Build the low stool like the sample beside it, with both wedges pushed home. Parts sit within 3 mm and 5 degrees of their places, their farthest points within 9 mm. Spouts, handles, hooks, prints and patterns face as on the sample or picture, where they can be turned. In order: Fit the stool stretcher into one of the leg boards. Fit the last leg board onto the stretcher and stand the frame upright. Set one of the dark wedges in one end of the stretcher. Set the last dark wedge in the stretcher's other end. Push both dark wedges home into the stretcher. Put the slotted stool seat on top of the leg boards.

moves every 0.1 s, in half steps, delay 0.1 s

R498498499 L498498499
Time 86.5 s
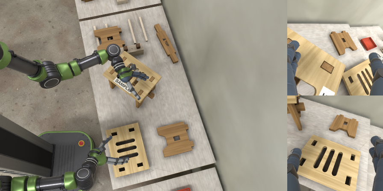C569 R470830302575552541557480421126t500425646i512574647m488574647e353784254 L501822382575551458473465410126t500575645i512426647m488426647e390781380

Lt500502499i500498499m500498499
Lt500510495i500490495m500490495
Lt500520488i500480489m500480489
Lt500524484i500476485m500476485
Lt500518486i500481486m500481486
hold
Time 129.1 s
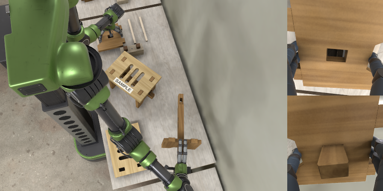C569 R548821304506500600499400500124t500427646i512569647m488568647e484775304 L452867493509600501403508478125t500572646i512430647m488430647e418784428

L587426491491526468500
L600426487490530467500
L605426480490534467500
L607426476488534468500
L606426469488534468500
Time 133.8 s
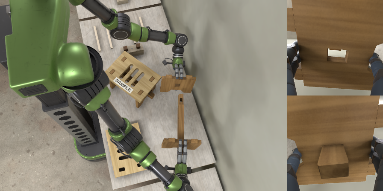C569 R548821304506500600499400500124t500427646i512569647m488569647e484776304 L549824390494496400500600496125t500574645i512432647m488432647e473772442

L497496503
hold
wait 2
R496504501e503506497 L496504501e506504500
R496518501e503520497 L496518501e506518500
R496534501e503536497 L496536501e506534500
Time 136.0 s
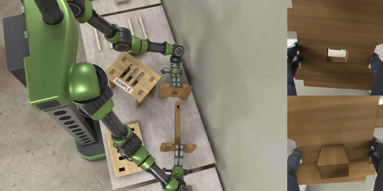C569 R548850304506500600499400500124t500427646i512569647m488569647e484805304 L549853390494496400500600496125t500574645i512432647m488432647e473802442

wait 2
Lt500465507i500529504m500531504
hold
R497496503
R495496507
R493496514
R491496523
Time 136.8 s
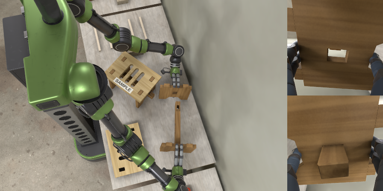C569 R547850305506500600499400500124t500427646i512569647m488569647e483805305 L549853390494496400500600496125t500574645i512432647m488432647e474801442

R489496533
R486496542
R486496544
R486496544
R487496537
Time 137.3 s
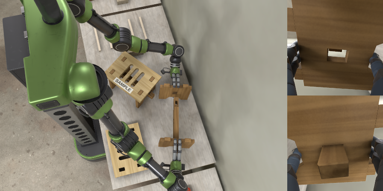C569 R545850313506500600499400500124t500427646i512569647m488569647e478808311 L549854390494496400500600496125t500574645i512432647m488432647e474801442

R490496528
R492498518
hold
hold
hold
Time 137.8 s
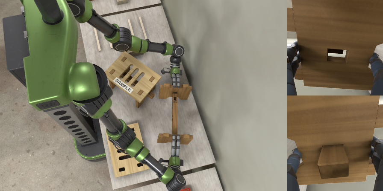C569 R544850316506500600499400500124t500427646i512569647m488569647e476810314 L549854390494496400500600496125t500574645i512432647m488432647e474801442

L497496500
L496494498
L498494494497502500500
L496492490
L498492489
L497494487500502500500
L495496485
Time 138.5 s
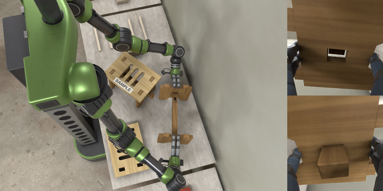C569 R544850316506500600499400500124t500427646i512569647m488569647e476810314 L549853388493495400500600495125t500574645i512432647m488432647e474801441

L494496484
L494496481
L494496478
R498496507 L494496478
L494496481
